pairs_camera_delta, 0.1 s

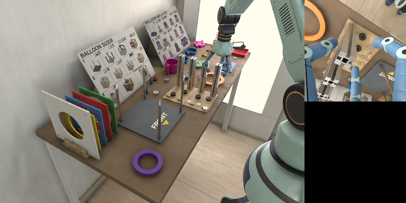R 311 -149 1065, 0 80 60, -52 51 -68, 70, tips 0 -43 147, 37 21 147, -37 22 146. Base. Camera 690, 0 -80 -60

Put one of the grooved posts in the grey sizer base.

position x=+0 y=+5 z=+4 rotation rx=+0.0 ry=+0.7 rz=-0.1 grip=+1 thumb thumb_x=+0 thumb_y=+1 thumb_z=+0 index index_x=+0 index_y=+0 index_z=+0 middle middle_x=+0 middle_y=+0 middle_z=+0 | base forward=+0 left=+0 turn_left=+0.0
